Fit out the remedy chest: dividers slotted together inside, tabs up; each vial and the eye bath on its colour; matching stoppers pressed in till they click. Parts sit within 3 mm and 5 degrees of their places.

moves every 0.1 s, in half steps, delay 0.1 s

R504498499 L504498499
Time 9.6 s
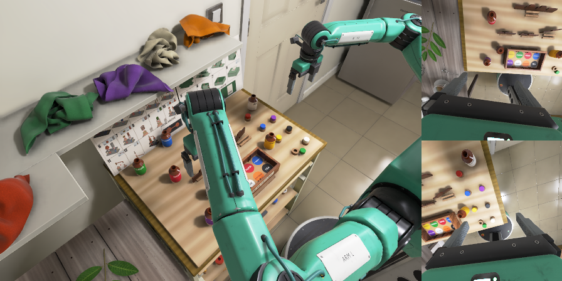C552 R580678450500600500581500559110e671635470 L492657349500600500581500559110e516612259

B500504501
B501514504
B501528509
B501542513
B501552516
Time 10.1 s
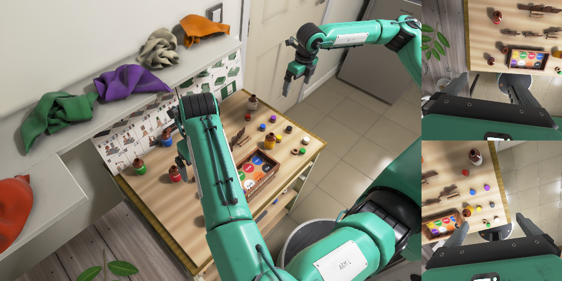C552 R573678445499600500580501560110e664635467 L486656342500600500580501560110e512612254

R495498493 B501559518
B501561519
L504496501 B502560519
B502555517
B501548515
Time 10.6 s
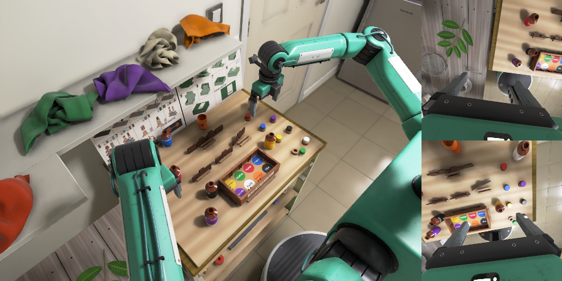C552 R538678420500600500576500565110e630635450 L458657312500600500576500565110e492612227

B501537511
B501523507
hold
hold
hold
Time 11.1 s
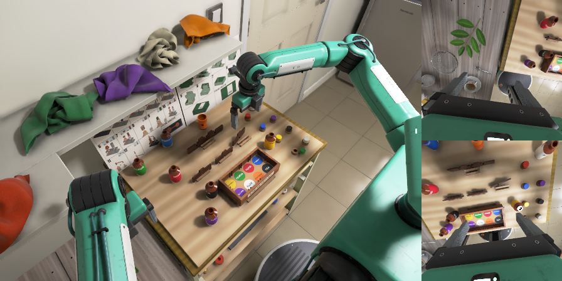C552 R524678409500600500574500567110e613635440 L448657299500600500574500567110e482612213

hold
hold
hold
hold
hold
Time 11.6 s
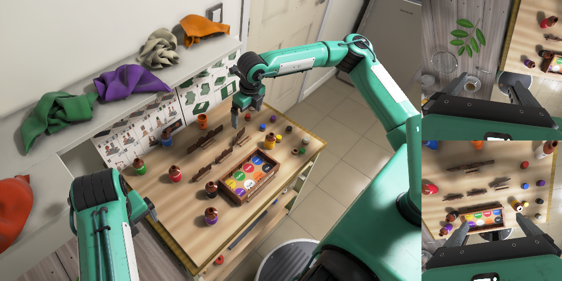C552 R524678409500600500574500567110e612635440 L448657299500600500574500567110e482612213

hold
hold
hold
hold
L503498497
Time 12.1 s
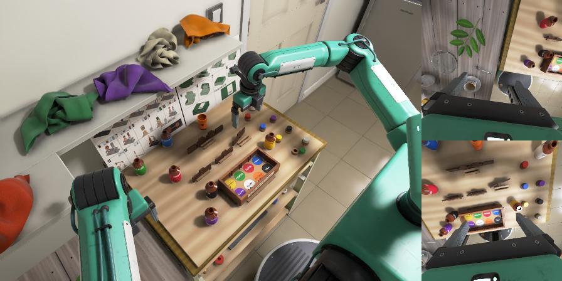C552 R525678409500600500574500567110e612635440 L448657299500600500574500567110e482612213

L502500493500498500500
L498502488503496501500
L496504482503494501500e505506490
L494508479502492499500e508504486
L495510474502490499500e506510483
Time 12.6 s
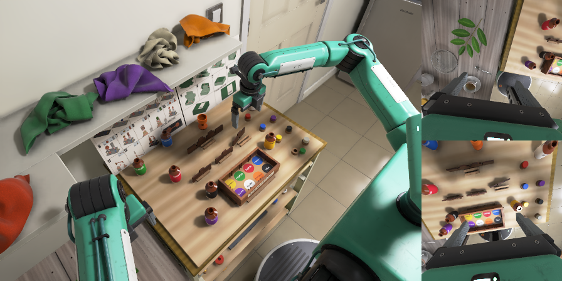C552 R525678409500600500574500567110e612635440 L447658296500600501572499570110e482614210

L494514472503490501500e505518479
L492516471504490501500e506520476
L491520469504490499500e504524477
L493524469504488499500e506528475
L495530468506488498500e506532475
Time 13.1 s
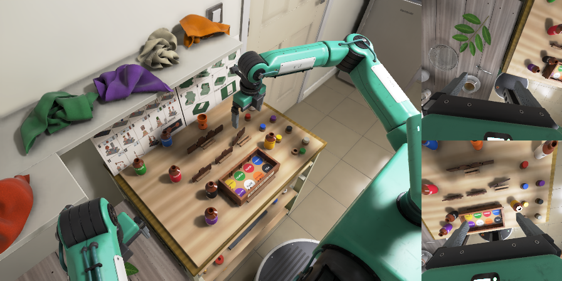C552 R525678409500600500574500567110e612635440 L444663289501600505565496576110e484619204

L496532472506488498500e505536473
L497536474506488498500e502540476
L499542479505488496500e499546479
L501546485507490495500e498550482
L502548493507492495500e495552485
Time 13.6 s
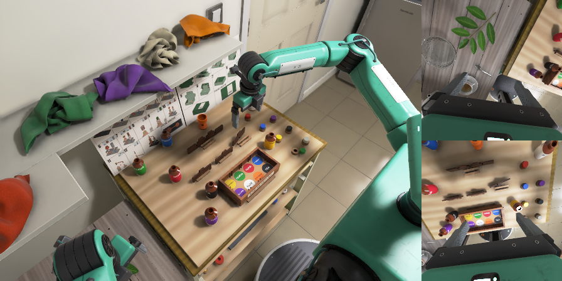C552 R525678409500600500574500567110e612635440 L442674282503599511555490583110e486630196

L506548500507494495500e491554488
L509550507505494496500e485560495
L510550516505496496500e481564501
L513550525505498496500e477562508
L516546532505500496500e475560513
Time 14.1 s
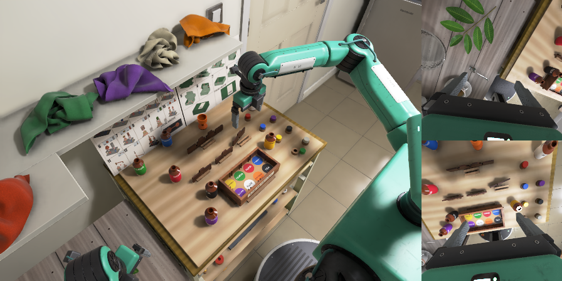C552 R525678409500600500574500567110e612635440 L443687283506598517550482585110e484644193

L518544538505502496500e473556518
L521540546506504498500e472546523
L523536551504506499500e470542530
L524530553503506501500
L526526554501508502500e467536538
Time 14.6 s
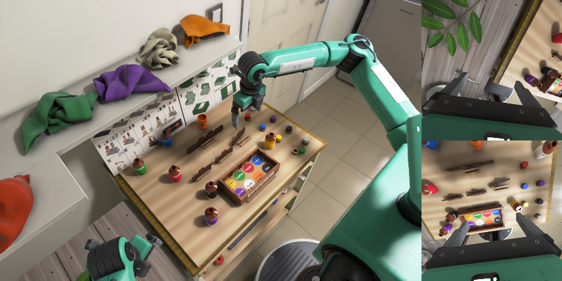C552 R525678410500600500574500567110e612635440 L447699295510597521552478582110e478657198

Re495498498 L527522556501510504500e466524542
L527518556501510504500e466516542
Re497504499 L528512560500510506500e467510548
L528510558498510507500e466506547
L525506551499510509500e470498545
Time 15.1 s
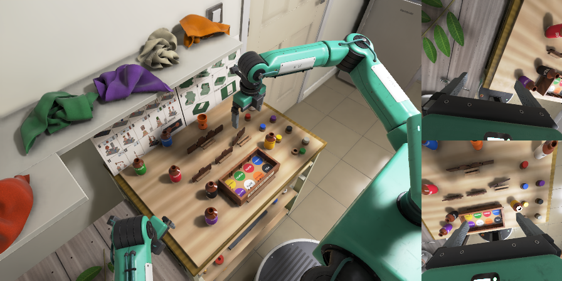C552 R525678410500600500574500567110e613635440 L453705310508598520560480578110e469663208

L525504544499510509500e473490542
Re497500499 L521500539497508510500e476486541
Re497502499 L519498536497508510500e478484540
L518496532497508510500e482482538
L516494526497508510500e485478535
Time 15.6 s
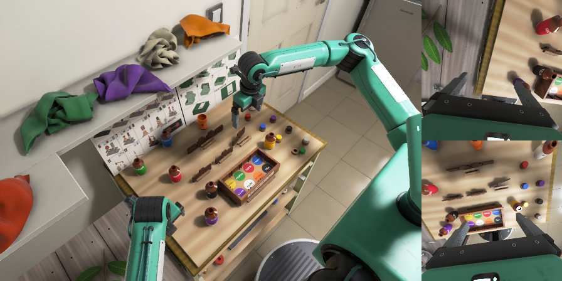C552 R525678410500600500574500567110e613635440 L459706322500599517568487572110e462659221

L513494523498506511500e488476530
L511494519498506511500e489476529
L510494516497504510500e491478527
L507494514496504508500e491478522
L506494511496504508500e492484520
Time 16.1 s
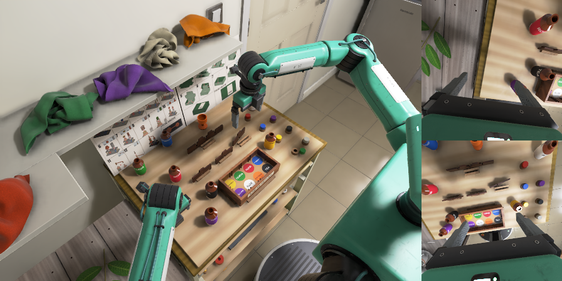C552 R525678410500600500574500567110e612635440 L461705327492599514572496569110e460653227

L505494509498502507500e495484515
L504496505498502505500e496486512
L503496503e497488510
L503496503499500503500
L503496501501500502500
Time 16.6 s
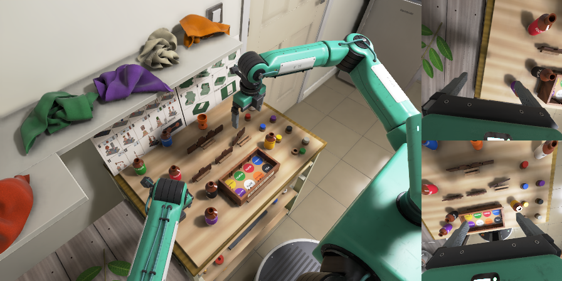C552 R525678410500600500574500567110e612635440 L461704329489599513573499568110e459650229

hold
hold
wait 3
L506496500
hold
L504496501
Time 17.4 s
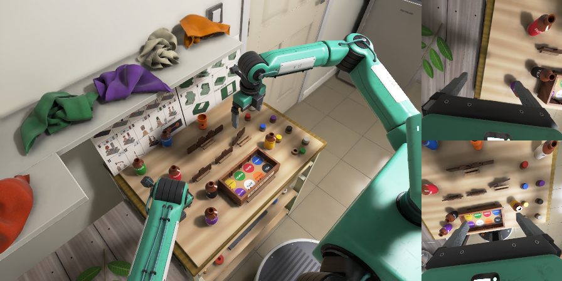C552 R525678410500600500574500567110e612635440 L462704329488598513573500568110e459650229

hold
hold
R503528501500508500460
R499558503500520500460
R495572504500536500460
R489570506500550500460
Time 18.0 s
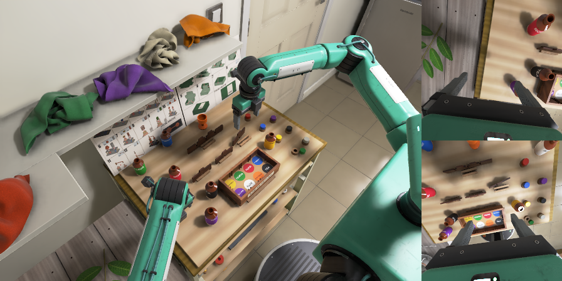C552 R525684410500600500578500562076e612638440 L462704329488598513573500568110e459650230

R482566509500556500466
R473562514501558502500
R464554519501558502500
R458546524500556500500
R451536524500556500500
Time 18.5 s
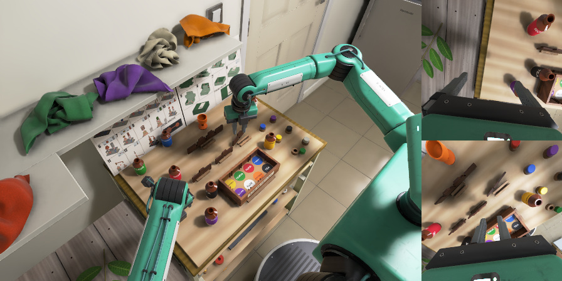C552 R517703414500600500599500512026e605647439 L462704329488598513573500568110e459650229

R446530526501556502500
R444526529501556502500
R443524531501556502500
R443524529501558502500
R443524529503558501500
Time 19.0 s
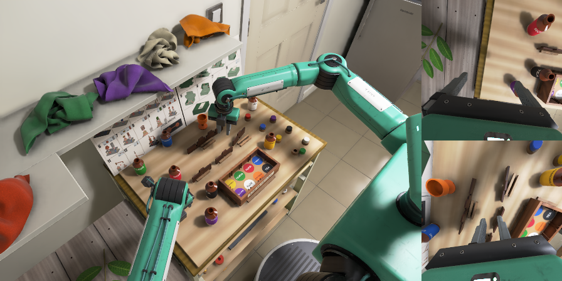C552 R503711420500600500594500465026e595650435 L462704329488598513573500568110e459650230

R443528529502556499500
R444530529500550500500
R455530523501534502500
R470528517501516502500
R488518509501506502500
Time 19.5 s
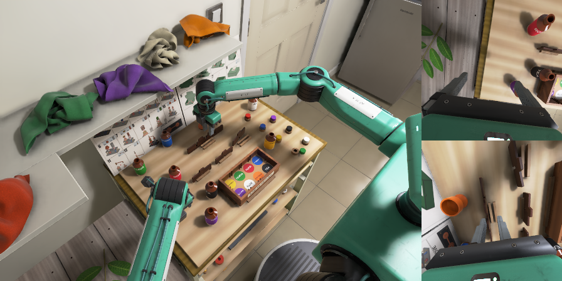C552 R488719428501600500568499427026e581656425 L462704329488598513573500568110e459650230

R499504503
hold
hold
hold
hold
hold
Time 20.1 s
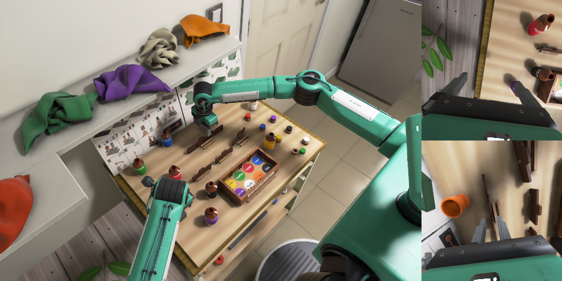C552 R486721429500600500566500425026e579658424 L462704329488598513573500568110e459650230

R504496499
R506496498
hold
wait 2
R503512501
R500526500
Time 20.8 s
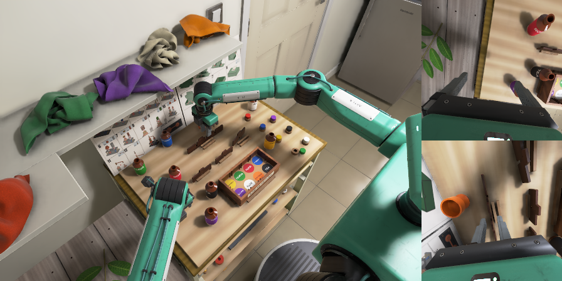C552 R486721429500600500566500425026e579658424 L462704329488598513573500568110e459650230

R500536500
R502536499
R504530501
R504520501
hold
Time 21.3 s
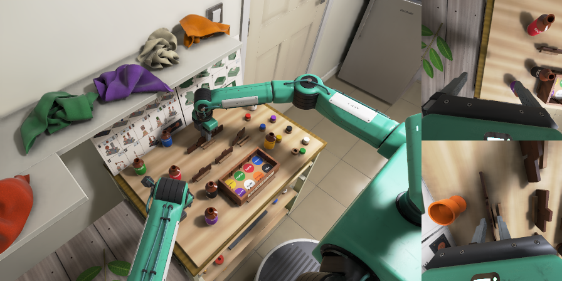C552 R486729429500600500566500425026e579662424 L462704329488598513573500568110e459650230

R502500499
R502498499500498500474
hold
hold
hold
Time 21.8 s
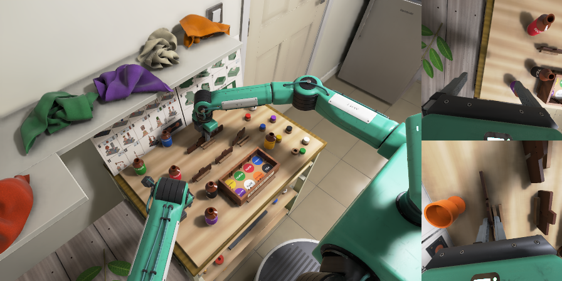C552 R486731429500600500567500426004e578663423 L462704329488598513573500568110e459650230

R504494499
R504476499
R507454495e503472501 Le499500503
R525440474
R548436451
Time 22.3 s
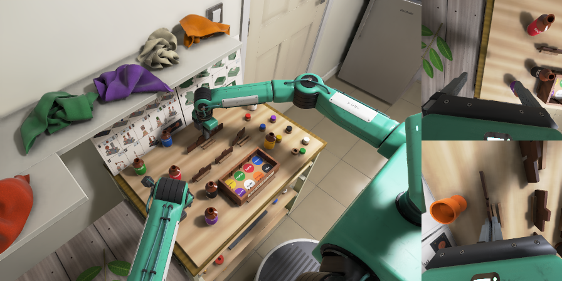C552 R486726429500600500567500426004e579660424 L462704329488598513573500568110e459650230

R565442434
R573454425
R575462419
R574464418
R576462417
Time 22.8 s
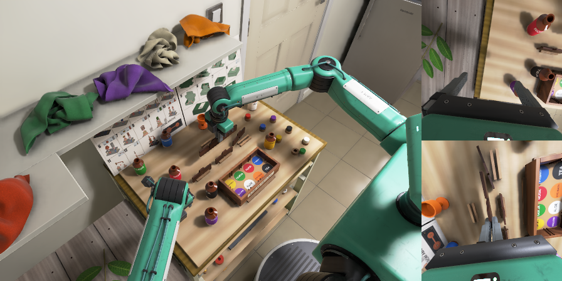C552 R501713412500600500567501426004e592649433 L462704329488598513573500568110e459650230

R577462419
R577464419500498500500e529470511
R575474419e524472506
R570504423e515490505
R560538436
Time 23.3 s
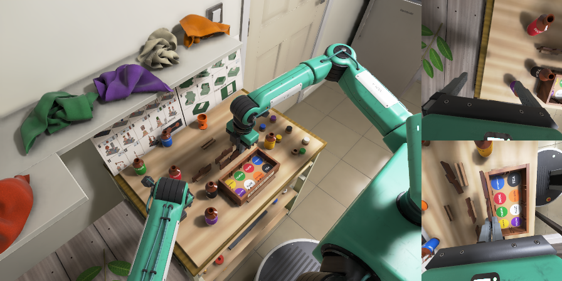C552 R521704390499600501568501426004e602641437 L462704329488598513573500568110e459650230

R537554461
R517550483
R507530495
R504510499
hold
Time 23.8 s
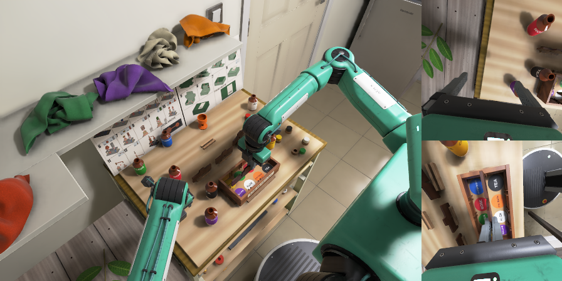C552 R529715381500600500568500426004e602646438 L462704329488598513573500568110e459650230

hold
hold
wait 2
R502506499
R502512499
R503518501
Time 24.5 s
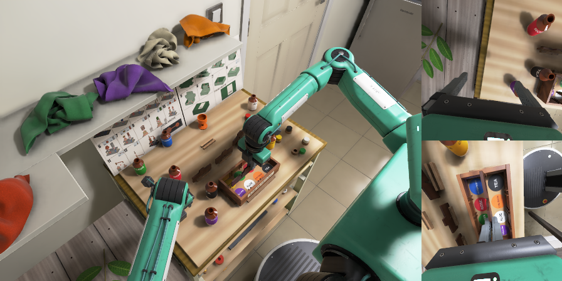C552 R529716381500600500568500426004e602646438 L462704329488598513573500568110e459650230

R503524501
R502534499
R502540499
R502534499
R502520499
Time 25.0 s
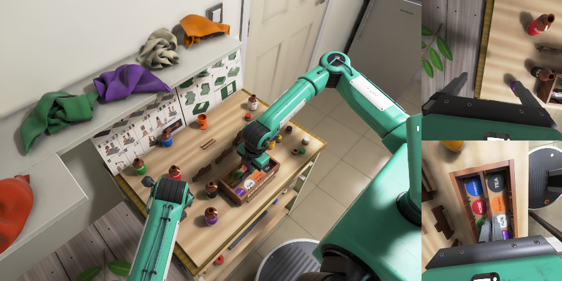C552 R529724381500600500568500426004e601651438 L462704329488598513573500568110e459650230

R502508499
hold
hold
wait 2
R503502501498500501522
hold
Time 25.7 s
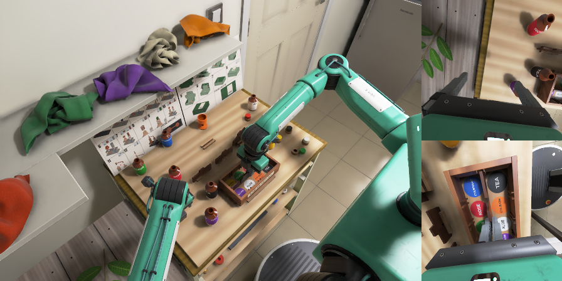C552 R529727381500600500568501426004e600652438 L462704329488598513573500568110e459650230

hold
R504498499
R504486499
R502468499502500499500
R502444499
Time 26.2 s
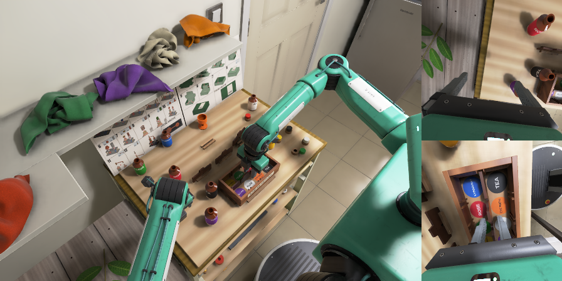C552 R529725381500600500568500426026e601651438 L462704329488598513573500568110e459650230

R500420500e505454496
R486416503e497454491
R458430507e479468484
R429460511e459488476
R412488515
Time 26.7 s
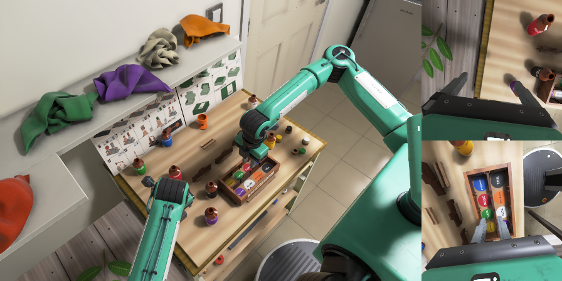C552 R523707382500600500568500426026e597642434 L462704329488598513573500568110e459650230

R404506516
R402512517
R402514517
R404516518
R420520514
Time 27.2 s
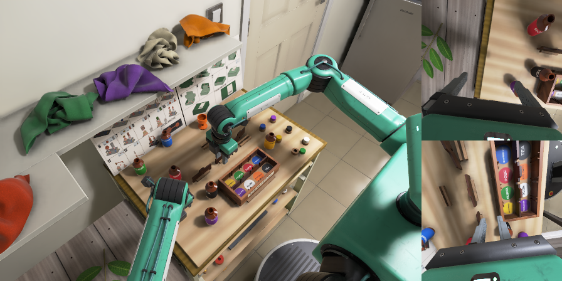C552 R496709387501600500568499426026e579647423 L462704329488598513573500568110e459650230

R444524510
R468518505
R491508503
hold
hold
